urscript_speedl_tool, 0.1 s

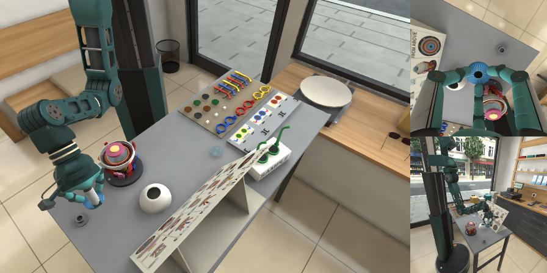R -295 590 301, -2 100 -4, -68 2 73, 36, tips 0 -25 151, 23 13 152, -23 13 152. Base. Camera 759, 1 75 66, 100 -1 0

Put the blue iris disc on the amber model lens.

speedl(in_tool([-0.007, 0.013, -0.003, 0.06, -0.06, 0.07]), a=5)
rq_move(219)
set_thumb([0.000, 0.000, 0.000])
set_index([0.000, 0.000, 0.000])
set_middle([0.000, 0.000, 0.000])
set_base([0.000, 0.000, 0.00])
